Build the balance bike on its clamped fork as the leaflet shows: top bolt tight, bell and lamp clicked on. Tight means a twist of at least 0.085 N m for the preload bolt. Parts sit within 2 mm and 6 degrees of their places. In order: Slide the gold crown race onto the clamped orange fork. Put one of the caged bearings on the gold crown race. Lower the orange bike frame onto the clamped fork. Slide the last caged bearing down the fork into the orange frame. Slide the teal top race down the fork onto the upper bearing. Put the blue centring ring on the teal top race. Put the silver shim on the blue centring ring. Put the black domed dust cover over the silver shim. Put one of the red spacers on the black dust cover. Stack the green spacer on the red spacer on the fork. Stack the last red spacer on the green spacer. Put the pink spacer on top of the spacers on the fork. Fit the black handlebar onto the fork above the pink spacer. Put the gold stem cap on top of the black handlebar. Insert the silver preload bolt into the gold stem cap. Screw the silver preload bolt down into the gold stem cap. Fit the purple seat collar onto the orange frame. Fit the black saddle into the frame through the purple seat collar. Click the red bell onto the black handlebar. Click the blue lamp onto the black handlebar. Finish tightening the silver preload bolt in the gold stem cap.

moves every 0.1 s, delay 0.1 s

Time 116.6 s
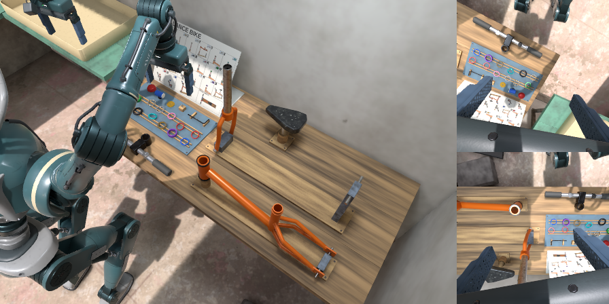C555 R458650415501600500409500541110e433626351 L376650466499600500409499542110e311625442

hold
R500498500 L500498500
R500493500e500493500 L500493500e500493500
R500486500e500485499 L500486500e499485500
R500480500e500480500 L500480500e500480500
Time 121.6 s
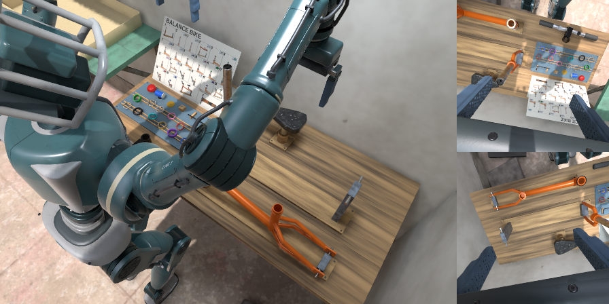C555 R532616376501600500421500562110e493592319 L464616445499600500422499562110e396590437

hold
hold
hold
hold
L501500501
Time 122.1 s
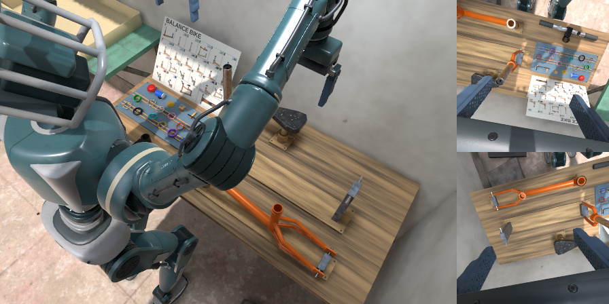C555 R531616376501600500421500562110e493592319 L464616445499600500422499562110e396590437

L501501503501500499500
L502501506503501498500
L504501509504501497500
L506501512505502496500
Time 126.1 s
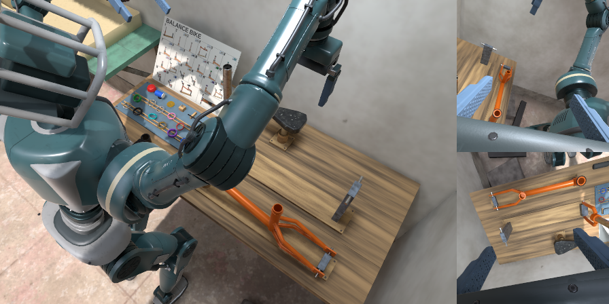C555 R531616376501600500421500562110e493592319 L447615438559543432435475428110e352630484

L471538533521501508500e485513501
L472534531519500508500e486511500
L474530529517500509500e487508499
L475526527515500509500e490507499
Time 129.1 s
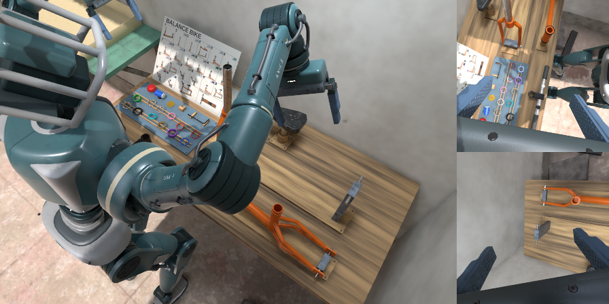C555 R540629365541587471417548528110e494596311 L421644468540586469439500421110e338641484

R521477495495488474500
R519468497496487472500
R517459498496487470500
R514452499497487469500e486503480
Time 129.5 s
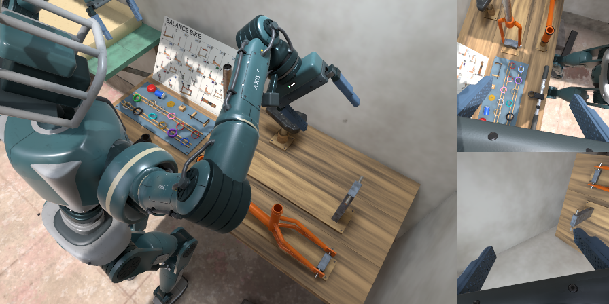C555 R549619363575562476439578509110e490598304 L421644468540586469438500421110e338641484

R510448500497487468500e485505479
R504445500496487467500e485508479
R499444501496487467500e486510478
R496445502495486467500e488513477
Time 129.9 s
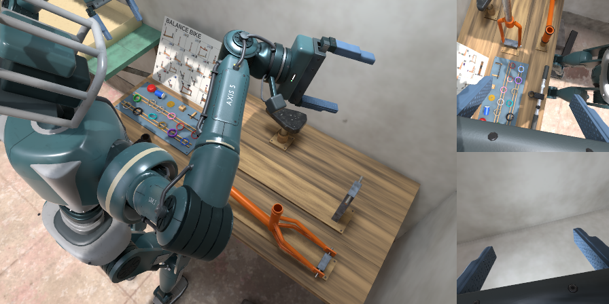C555 R553597362598518491482598495110e484600295 L421644468540586469439500421110e338641484

R493452503494485469500e490516477
R492459504493484471500e492519477
R492469506492483474500e495522478
R493482509490482477500e497525480
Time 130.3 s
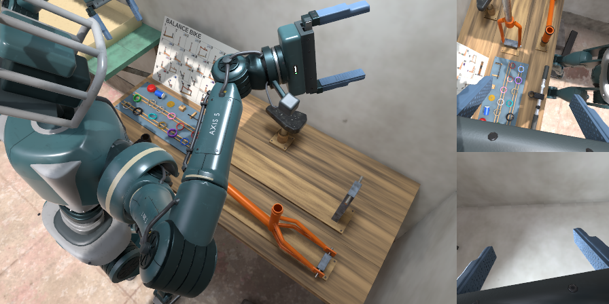C555 R550576363595471514530594487110e479607285 L421643468540586469438500421110e338641484

R493496513488482481500e499526481
R493509515485482484500e501527484
R493521518483482487500e502527485
R492532520480482490500e503527487
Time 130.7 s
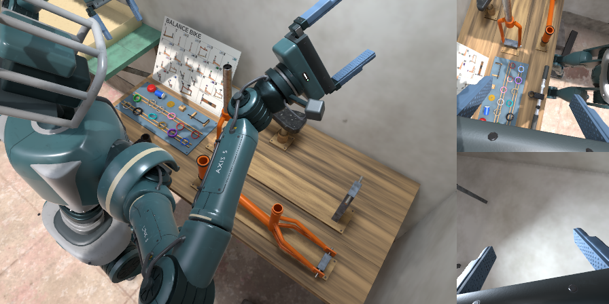C555 R548573368575451545560578483110e478618277 L421644468540586469439500421110e338641484

R490542522478483492500e504526489
R489551521477484493500e505526492
R489559520475485495500e505526493
R490565518474486497500e506524495
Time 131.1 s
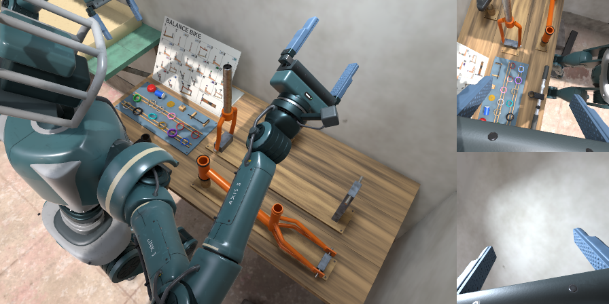C555 R544591377554463576575563478110e480630272 L421644468540586469438500421110e338641484

R489569515473486498500e506521497
R489574511472487499500e507522498
R490574506472489499500e507521499
R491575502471490500500e508520500
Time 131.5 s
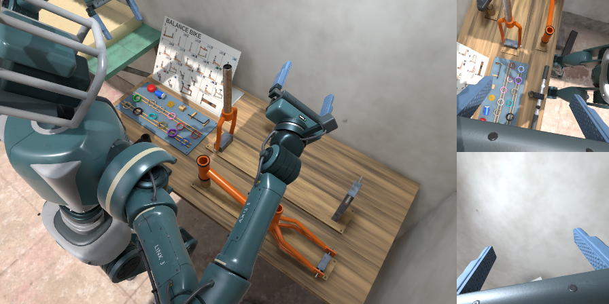C555 R540621384536496593582550471110e483641270 L421643468540586469438500421110e338641484

R492573498472492500500e508517502
R493570493473493500500e508516503
R494565489473494500500e509515504
R496560486474495500500e509513504
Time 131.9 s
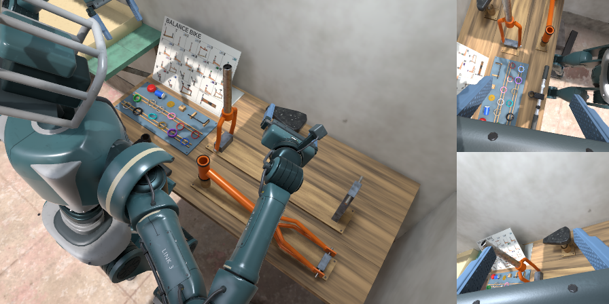C555 R536653384524535591586537463110e486649271 L421644468540586469439500421110e338641484

R497554484476496500500e508512503
R498548482477497500500e508511503
R500541481479498499500e507510504 Le500501500
R501536481481499499500e506509505
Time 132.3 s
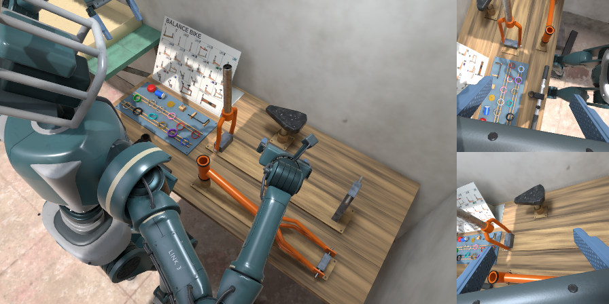C555 R535678377518566573588523458110e489655272 L421644468540586469439500421110e338641484

R501531482483500499500e506507505
R502526483484500499500e507506505
R502521484486500499500e506505505
R502517486488500499500e505505504
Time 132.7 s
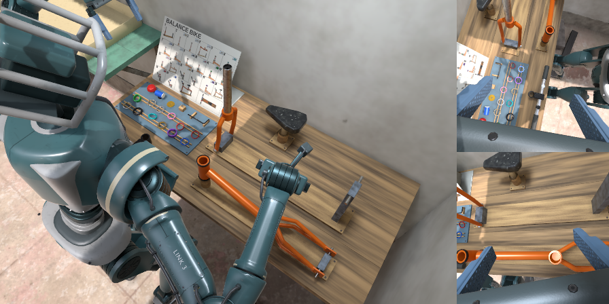C555 R535692369518583553588510454110e492658274 L421644468540586469439500421110e338641484

R502512489491500498500e502503501
R502509491493501499500e502502501
R501506494495501499500e502502502
R501504496497500500500
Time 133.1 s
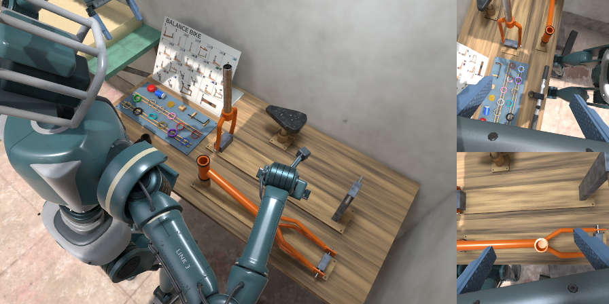C555 R536697364520589541588502453110e493660275 L421643468540586469438500421110e338641484

hold
R500501500499500500500
hold
hold
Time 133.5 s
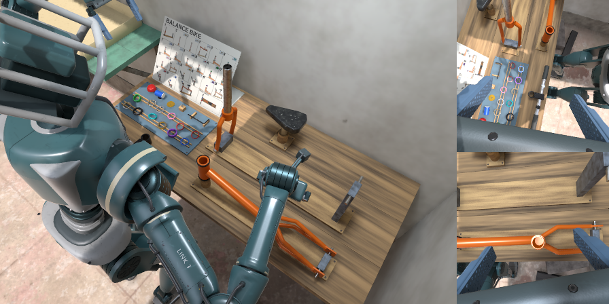C555 R536699363520591537588500453110e493660275 L421644468540586469438500421110e338641484

hold
L500501500
L502504502
L505508504499501499500
L507512505498501498500
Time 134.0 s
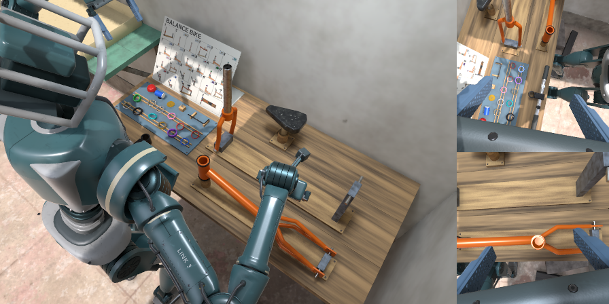C555 R536699363520591537588500453110e494660275 L421644468540586469439500421110e338641484

L509517506497501498500e503515503
L511522508497502498500e505519504
R500500500 L513527510496502497500e503520503
L514532510496501496500e501522502
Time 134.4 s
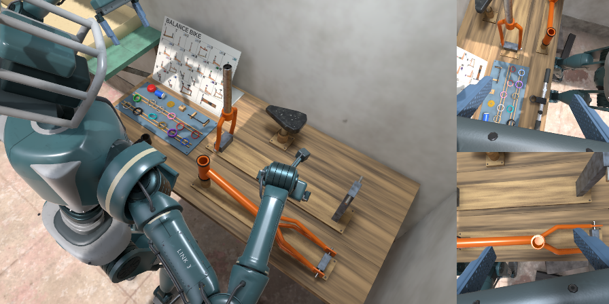C555 R536699363520591537588500453110e494660275 L424650471541584465437499422110e339647485

L513537511496501496500e500524502
Re500501500 L513541510496501496500e500526500
L512545510496500496500e498530498
L510548509497500496500e496531496
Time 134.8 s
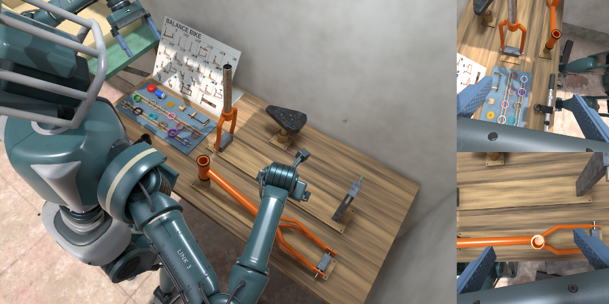C555 R536699363520591537588500453110e494661275 L431668476545579458435497424110e340657485

L508552508497500496500e496529495
L506555506497499496500e494529493
L502555504498499497500e493529491
L499555502499499497500e491528489
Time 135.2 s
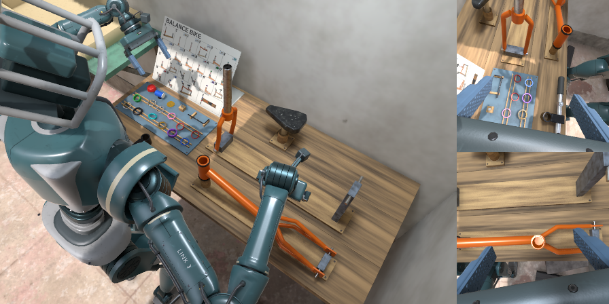C555 R536699363520591537588500453110e494661275 L436690479550573454435497424110e338671483

L497555499e490526488
L494553498500498498500e490524487
L492550496e489522486
L490546495e490518487
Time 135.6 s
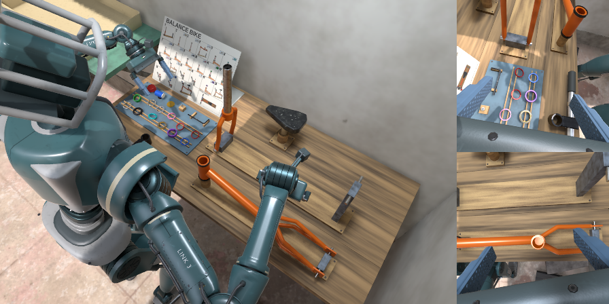C555 R536699363520591537588500453110e494660275 L435711479553571454436498423110e334682478

L490541494500499500500e491515488
L489536494501499500500e491513488
L490531493e491511489
L491524494e493508492
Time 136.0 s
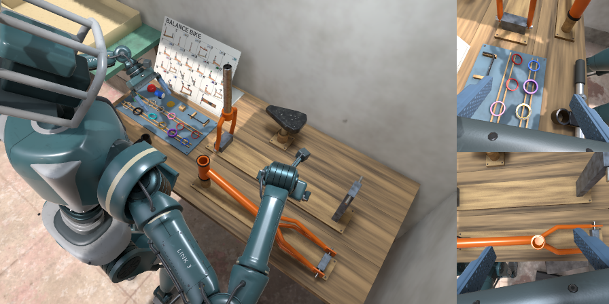C555 R536699363520591537588500453110e494660275 L430733477555570455438499422110e330690473

L493518496e495506494
L496511498e497503496
L498505498e498501498
L499502499501499500500e499500499
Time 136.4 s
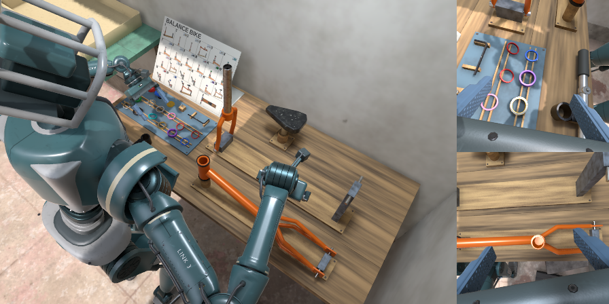C555 R536699363520591537588500453110e494660275 L427741475556570456438500422110e328692470

hold
L500499500500500500500
hold
L501505501500500500460
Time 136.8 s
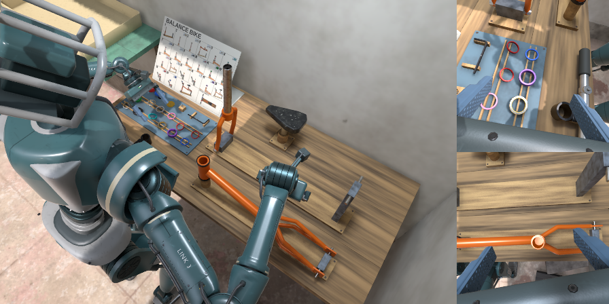C555 R536699363520591537588500453110e494660275 L427742475556571457438500421110e327692469

L502516503500500500460
L502526504500500500460
L503533503500501500460
L502532503500501500464
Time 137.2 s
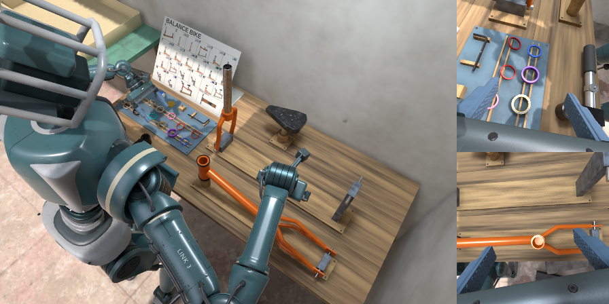C555 R536699363520591537588500453110e494660275 L428748476556571456438500421088e329695469

L501525503
L500516502
L500507500
hold
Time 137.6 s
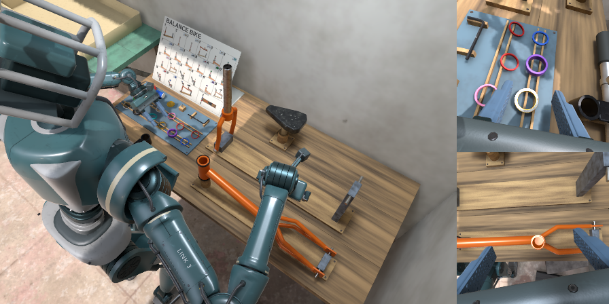C555 R536699363520591537588500453110e494660275 L428759477556570456438500422052e333700467

hold
hold
L502507502500499501500
L504515502
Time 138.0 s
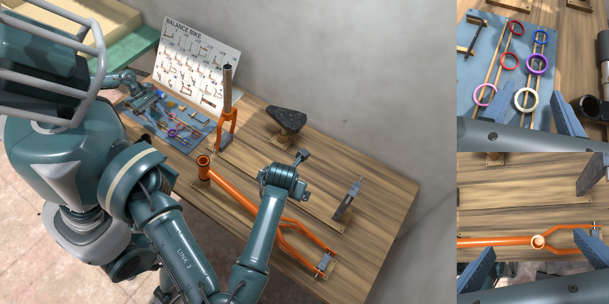C555 R536699363520591537588500453110e494660275 L428759477556571456438500422052e333700467

L503516501
L501512500
L500507500
hold
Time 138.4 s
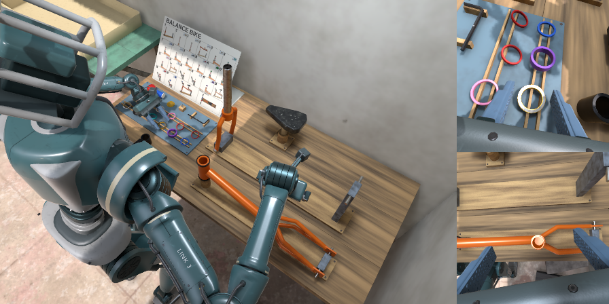C555 R536699363520591537588500453110e494660275 L429766478555571456438500421052e336703466

hold
L500499500500500500482
hold
hold
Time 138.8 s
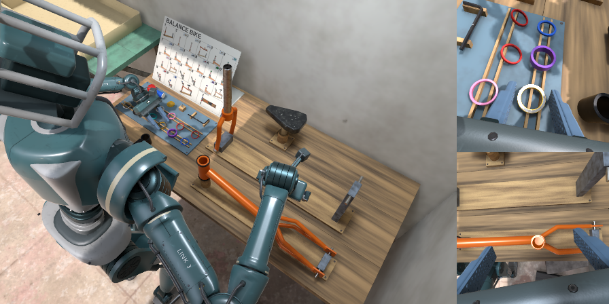C555 R536699363520591537588500453110e494660275 L429766478555571456438500421042e337703466

hold
hold
L500500500500500500494
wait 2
L500485500
L502469500
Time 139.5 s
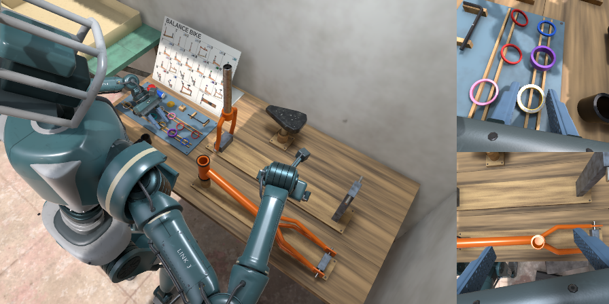C555 R536699363520591537588500453110e494660275 L429766478555571456438500421038e336703466

L508458498500498500500
L514453495500497500500
L520452492500496500500
L525454490500494500500
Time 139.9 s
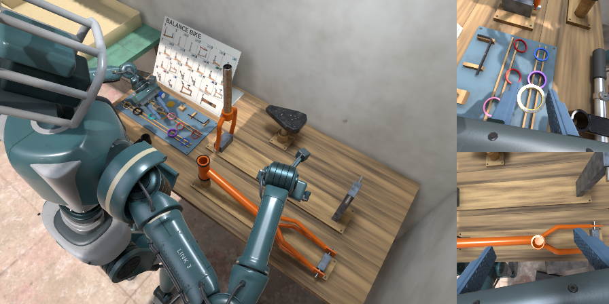C555 R536699363520591537588500453110e494660275 L432749476556571458440500420038e333697469

L527455490500494499500
L526456490500494499500
L526456489499494500500
L526456489499494500500
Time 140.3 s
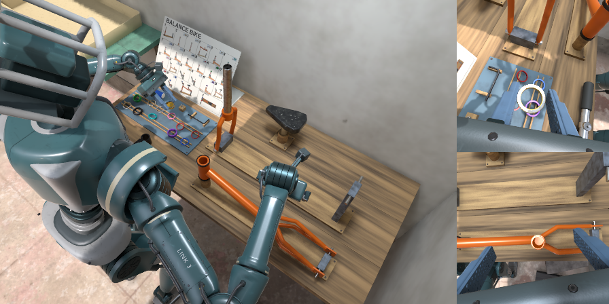C555 R536699363520591537588500453110e494660275 L445726471560571464449500414038e337693474

L527455490500494500500
L526455490500494500500
L526456490500494499500
L526456490500494499500
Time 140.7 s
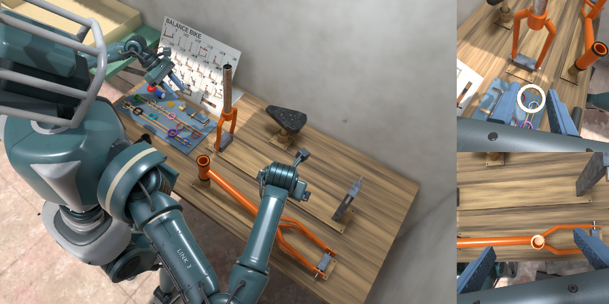C555 R536699363520591537588500453110e494660275 L456707466563571469456499410038e347690479

L526455489500494500500
L526455489500494500500
L525456490500494499500
L525455490500494499500
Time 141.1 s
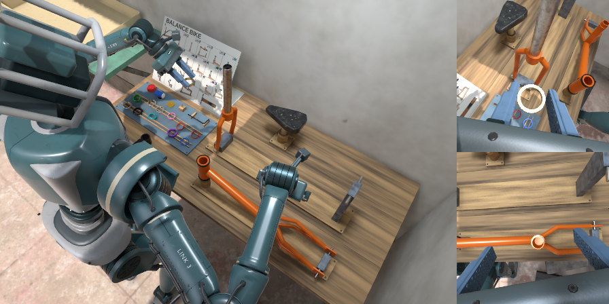C555 R536699363520591537588500453110e494660275 L467687461566571475464500407038e362684483

L526455490500495500500
L527455490500494500500
L527456490500493499500
L529460489500494499500
